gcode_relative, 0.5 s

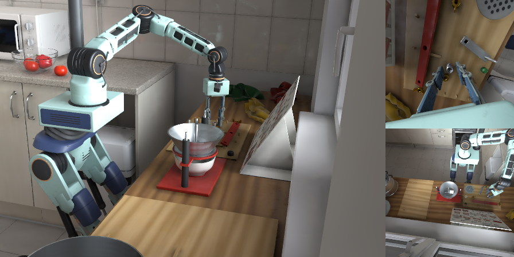R 449 300 48, 0 0 -100, -86 -51 0, 38. Base. Camera 794 -1444 663, -23 91 -34, 97 26 3

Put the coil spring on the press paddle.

G91 G1 X0.0 Y0.2 Z-0.4 A0.3 B0.0 C0.4 S13.9
